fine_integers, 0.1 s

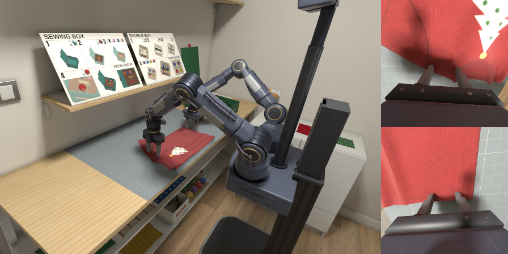R 553 -172 26, 0 0 -100, 100 -2 0, 55. L 563 207 25, 0 0 -100, -100 2 0, 55. Base. Camera -66 980 684, 43 -79 -45, -85 -52 9
55297,-17177,2597,-22371,-22012,-40,5479,56286,20724,2508,-21985,22439,47,5482,0,0,0

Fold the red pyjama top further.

55245,-17200,1942,-22370,-22016,-35,5479,56323,20630,1934,-21976,22440,43,5482,3,-4,0
